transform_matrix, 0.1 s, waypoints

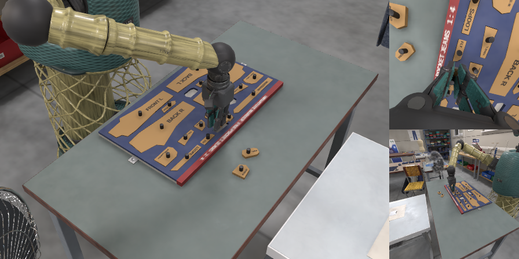R 708 -195 47, 0 0 -100, -100 8 0, 11. Base. Camera 1214 -1047 996, -40 58 -71, 83 56 -1
matrix: -0.085 -0.996 0.000 0.708 -0.996 0.085 -0.002 -0.195 0.002 0.000 -1.000 0.047; gripper: 0.011
base: 0.000 0.000 0.000

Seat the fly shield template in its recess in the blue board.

matrix: -0.080 -0.997 0.003 0.708 -0.997 0.080 -0.006 -0.195 0.005 -0.003 -1.000 0.039; gripper: 0.000
base: 0.000 0.000 0.001
